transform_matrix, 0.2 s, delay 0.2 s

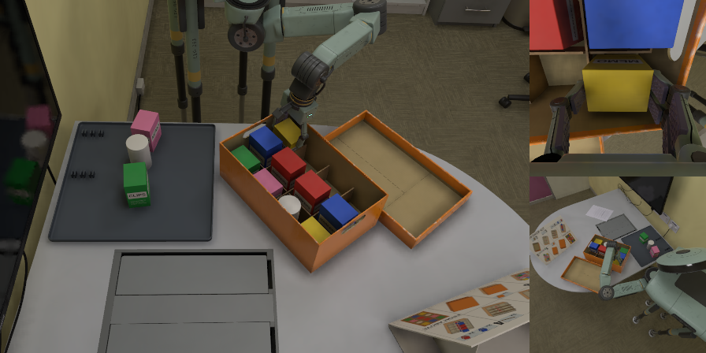R 571 3 110, -14 -4 -99, -94 -30 14, 76. Base. Camera 1389 -469 1098, -55 28 -79, 37 93 6
matrix: 0.301 -0.944 -0.135 0.571 -0.954 -0.297 -0.044 0.003 0.001 0.142 -0.990 0.110; gripper: 0.076
base: 0.000 0.000 0.000

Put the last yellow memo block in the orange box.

matrix: 0.302 -0.944 -0.134 0.571 -0.953 -0.298 -0.045 0.003 0.002 0.141 -0.990 0.092; gripper: 0.071
